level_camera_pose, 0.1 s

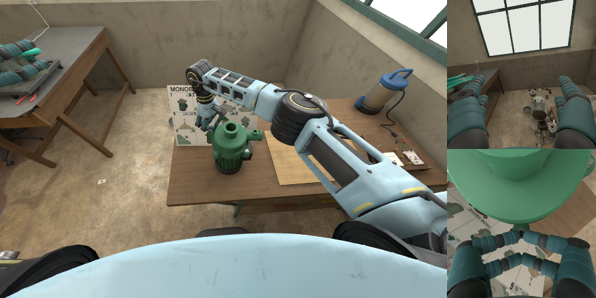R -48 479 413, 9 99 -8, -69 0 -73, 3, tips 19 -9 110, 19 10 109, -19 6 108, -19 -6 109. L -456 149 320, -12 7 99, 98 14 11, 112, tips 19 66 131, 19 -66 131, -19 -66 131, -19 66 131. Base. Camera 676, 0 84 54, 100 0 0
R488620353509599492431500427003t500500500i500500500m500500500r500500500 L386537330488507599598514511112t500500500i500500500m500500500r500500500 B500500500

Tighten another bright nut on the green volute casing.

R490620355509599492406506467000t500503497i500495497m500497498r500504498
